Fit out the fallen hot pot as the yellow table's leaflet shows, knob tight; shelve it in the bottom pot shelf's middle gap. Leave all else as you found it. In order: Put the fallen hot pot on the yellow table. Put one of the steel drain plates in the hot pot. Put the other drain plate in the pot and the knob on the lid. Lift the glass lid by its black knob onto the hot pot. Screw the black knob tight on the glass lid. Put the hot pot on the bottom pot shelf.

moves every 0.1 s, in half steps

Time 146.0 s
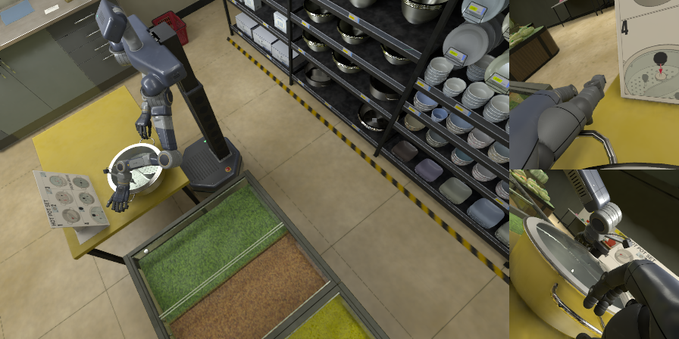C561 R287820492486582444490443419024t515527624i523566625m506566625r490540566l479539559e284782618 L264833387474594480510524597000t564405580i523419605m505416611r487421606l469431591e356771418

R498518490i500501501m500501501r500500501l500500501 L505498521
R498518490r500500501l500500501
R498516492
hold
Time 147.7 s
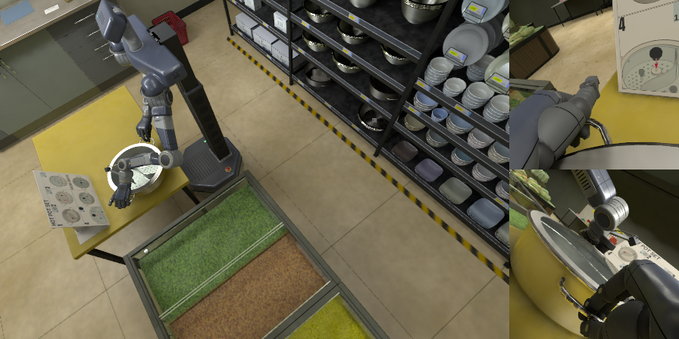C561 R286825489487582444490443419000t515541625i524551626m506552625r490540566l479539560e285784615 L265833390474594480510524597000t556401578i522441590m505439594r488443589l470447579e357772419

R500498502t504531484i496485492m499486491r500500497l501500497 L502496501i500501499m500501498r500501499l500500499
R500488502t506541474i494480489m498481488r500500497 L502486501
R500474500t506539475r500500497l501501497 L500476502
R502464500m499487491r500500497 L500468502i500502498m500502498r500502498l500501498
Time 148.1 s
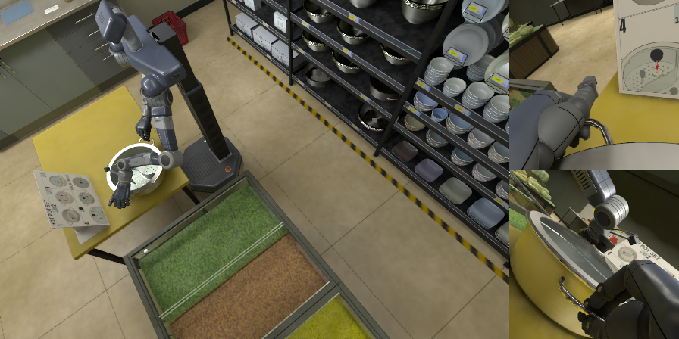C561 R286823489487582445490443418000t516544623i524549624m506545622r490540562l479540556e284784615 L265831389474595480510523597000t554400578i522441591m505440592r488444588l470447578e357771419

R503460503r500500497l500500498 L501460504m500502498
R505462505m499487492r500500497l500500498 L503458505m500502497r500502498
R505458505l500500498 L503452505i500502497m500502497r500502498e500484490
R503468503r500501497l500501498 L501464506m500502497r500502498l501501498e496486491
